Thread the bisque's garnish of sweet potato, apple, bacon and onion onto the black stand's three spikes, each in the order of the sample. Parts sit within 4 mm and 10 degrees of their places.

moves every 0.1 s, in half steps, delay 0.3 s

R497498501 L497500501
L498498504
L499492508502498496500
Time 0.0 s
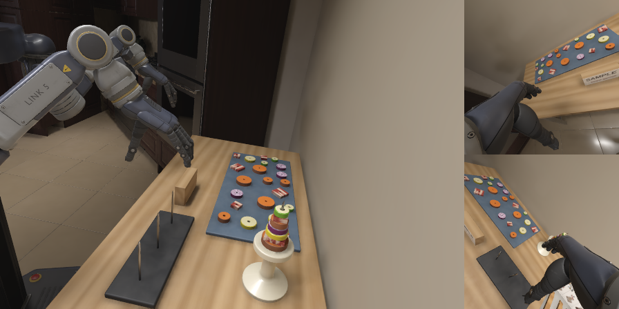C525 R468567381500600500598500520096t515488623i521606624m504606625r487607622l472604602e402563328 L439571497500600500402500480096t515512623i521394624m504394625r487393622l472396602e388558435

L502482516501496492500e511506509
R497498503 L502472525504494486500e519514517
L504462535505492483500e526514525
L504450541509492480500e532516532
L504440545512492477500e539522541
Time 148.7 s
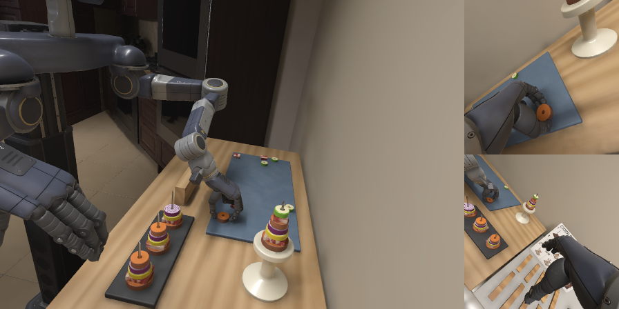C525 R450567315500600501598500517096t515488623i521606624m504606625r487607622l472604602e373569324 L509629416500600500400500500032t515479624i523431625m506432626r490460566l478462559e490555492

L485430500t500493499i500500499r500500497e498462499
L469418495i500502499l501500497e497454497
L452412490m500504499r500500497l500500498e495454487
L439414484t500494499i500503500l500500498e493456477
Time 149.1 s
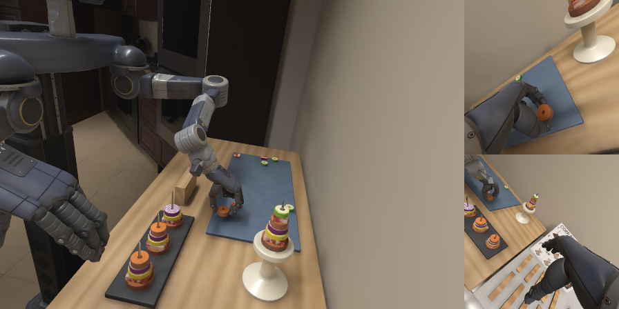C525 R450567315500600501598500517096t515488623i521606624m504606625r487607622l472604602e373569324 L508621416500600500400500500031t515478624i524431625m506432626r490460565l479461558e490552493

L429420482t500493499r500499497l500499498e490460467
L416436478t500492499m500505499l501499498e490470458
L408456476t500491499i499503499m500505498r500499497l501499498e489480447
L409480477i499504499m500506498l500499498e488492442
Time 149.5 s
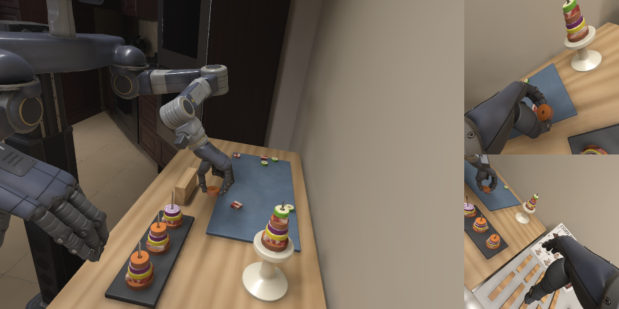C525 R450567315500600501598500517096t515488623i521606624m504606625r487607622l472604602e373569324 L498603413500600500400500500031t515478624i524432625m506432626r490460561l479461556e489542490

L417498480t500493499i499503499m500505498r500499498e488498444
L440512487m500504499r500499498l500499499e486492457
L464518493t500494499i500502500r500499499e488482473
L485512500e492486488
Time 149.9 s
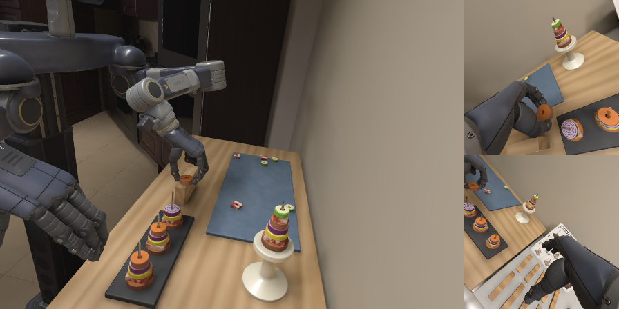C525 R450567315500600501598500517096t515488623i521606624m504606625r487607622l472604602e373569324 L479595408500600500400500500030t515478624i524432625m506433626r490459558l479459553e487537480

L495504502r500500501
hold
hold
L501504503
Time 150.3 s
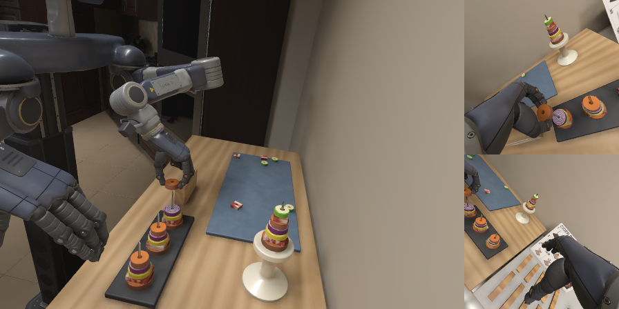C525 R450567315500600501598500517096t515488623i521606624m504606625r487607622l472604602e373569324 L472598406500600500400500500031t515478624i524432625m506432626r490458557l478459552e484535473

L504512502
L504520502
L501524503
L498534504
L498544504
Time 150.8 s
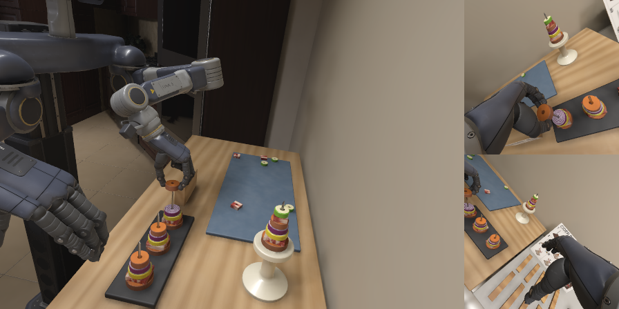C525 R450567315500600501598500517096t515488623i521606624m504606625r487607622l472604602e373569324 L472599406500600500400500500031t515478624i524432625m506432626r490458558l479458552e484536473

L499552502e503524493
L499554502e500524489
L499538502e500518491
L497518503
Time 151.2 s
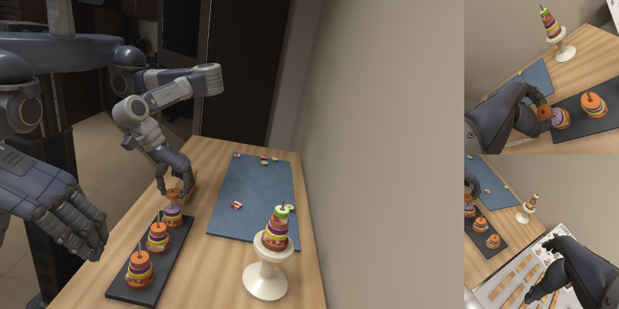C525 R450567315500600501598500517096t515488623i521606624m504606625r487607622l472604602e373569324 L473607406500600500400500500031t515478624i524432625m506432626r490458558l479458552e485540472

hold
hold
hold
L499500502t500497499i500501499m500502499
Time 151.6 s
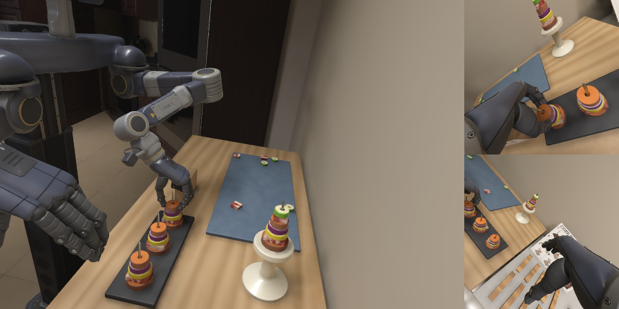C525 R450567315500600501598500517096t515488623i521606624m504606625r487607622l472604602e373569324 L473615406500600500400500500031t515478624i524432625m506432626r490458558l479458552e485544470

Lt500499500i500501500m500501500
Lt500501500i500498500m500498500
L498498504t500503500i500497500m500497500
L498486504t500504500i500495500m500496500
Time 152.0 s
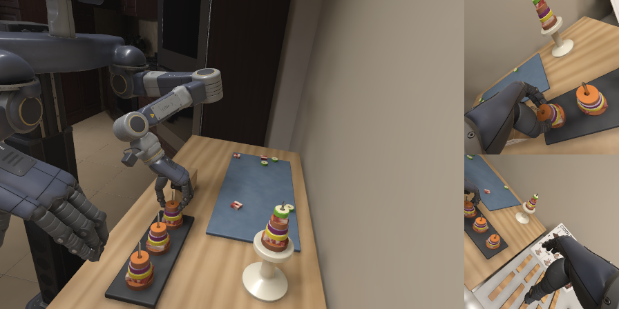C525 R450567315500600501598500517096t515488623i521606624m504606625r487607622l472604602e373569324 L472615406500600500400500500031t515479624i524432625m506432626r490458558l479458552e485544470

L499468502i500495500m500495500
L499446502t500501500i500496500m500495500r500502503l500502502
L499428506t500499500r500501505l500501503e498464514
L505420522e501454533
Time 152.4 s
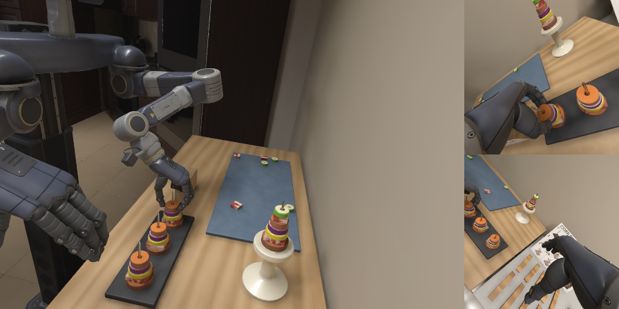C525 R450567315500600501598500517096t515488623i521606624m504606625r487607622l472604602e373569324 L472614406500600500400500500037t515482624i524429625m506430626r490458558l479458552e485543470

L514422541500502500500r500500503l501502503e504454554
L526448570t500499500r500500502l501502503e511468584
L535478594500502500500r500500502l500501504e513484609
L538496607500502500500r500500502e506496619
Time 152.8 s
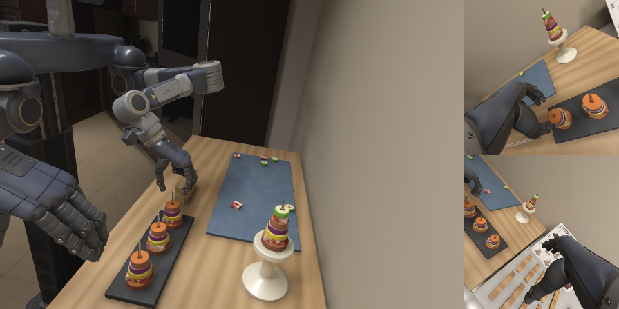C525 R450567315500600501598500517096t515488623i521606624m504606625r487607622l472604602e373569324 L473600408500600500400500500042t515482624i524425625m506425626r490459562l478460555e485536474

L538500607500504500500e496496627
L538504607e485506631
L537504604500504500500e478530633
L537506604e468548635
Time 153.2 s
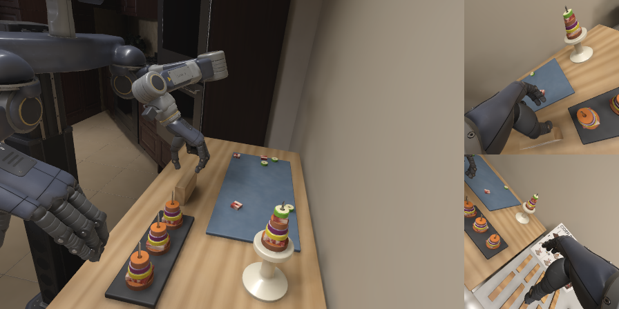C525 R450567315500600501598500517096t515488623i521606624m504606625r487607622l472604602e373569324 L480593426500600500400500502041t515481624i524425625m506425626r490459565l478461559e487531496

L540508607500502500500e450550631
L540512607500504500500
L538512607500504500500
L538514607e405528604
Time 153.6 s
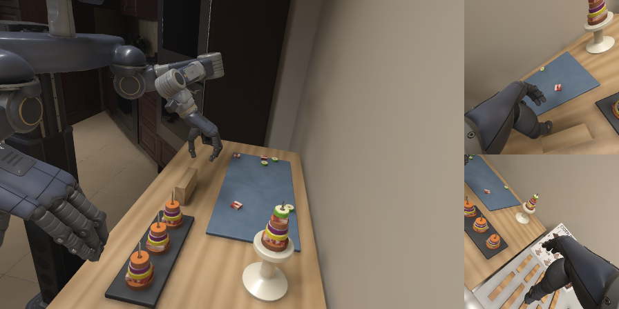C525 R450567315500600501598500517096t515488623i521606624m504606625r487607622l472604602e373569324 L489594448500600499400500505041t515481624i524425625m506425626r490459566l478461560e482537526

L537516604503504499500e400524591
L537518604e399524575
L537520604500504500500e399528560
L539522605e404528549
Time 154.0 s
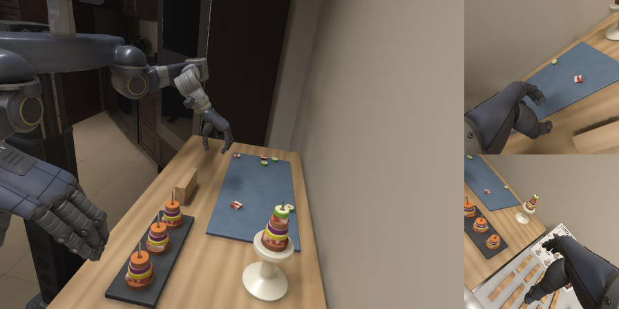C525 R450567315500600501598500517096t515488623i521606624m504606625r487607622l472604602e373569324 L498597470499600499400500507041t515481624i524425625m506425626r490459566l478461560e465545552

L537524604500504500500e414530536
L535528603e430528524
L536530601501502498500e441524515
L537532600501504498500e455522508
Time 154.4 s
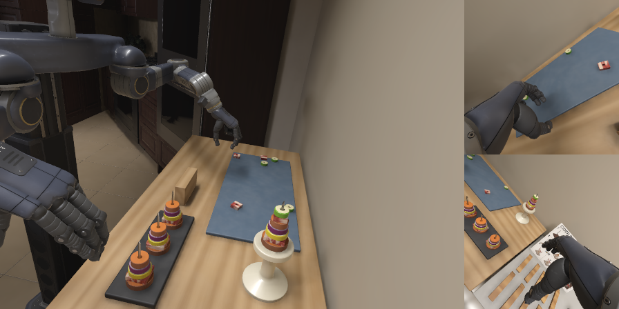C525 R450567315500600501598500517096t515488623i521606624m504606625r487607622l472604602e373569324 L508602495499600499401499510041t515481624i524425625m506425626r490459566l478461560e439552568

L534536596e462524507
L530542586e477526503
L525546572501502498500e487532499
L515542546e495526498
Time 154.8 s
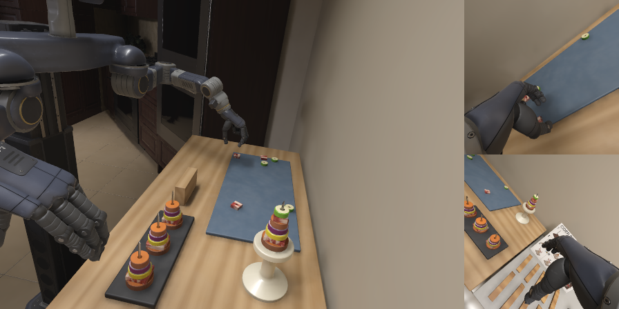C525 R450567315500600501598500517096t515488623i521606624m504606625r487607622l472604602e373569324 L515608514499600499401500513041t515481624i524425625m506425626r490459566l478461560e429556570

L505536522
L501520507
hold
hold
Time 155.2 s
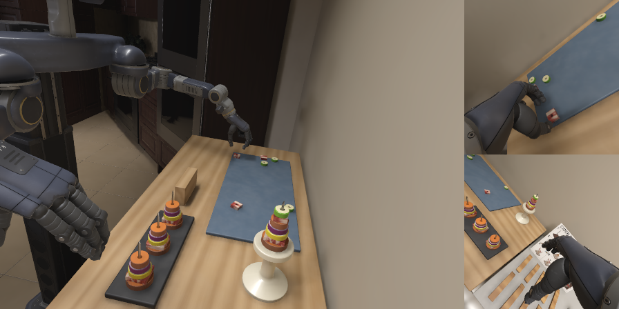C525 R450567315500600500598500517096t515488623i521606624m504606625r487607622l472604602e373569324 L521618529500600499401500514041t515481624i524425625m506425626r490459566l478461560e425562570

hold
hold
hold
hold
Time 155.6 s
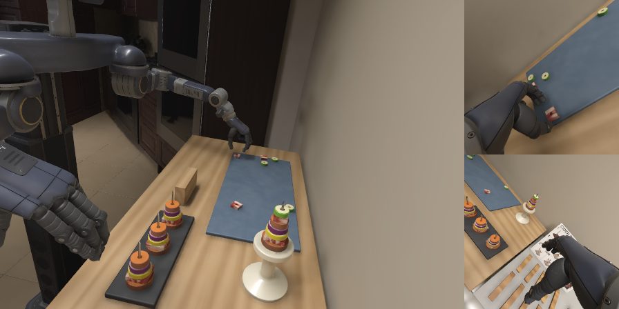C525 R450567315500600501598500517096t515488623i521606624m504606625r487607622l472604602e373569324 L521621530500600500401500514041t515481624i524425625m506425626r490459566l478461560e425564570

hold
L496520498500496500500t500495500i500505500m500506500
L496542498500490500500
L496542498500492500500t500495500i500505500m500506500
L498530499500496500500t500496500i500505500m500506500
L498516499500498500500t499496500i500505500m500506500
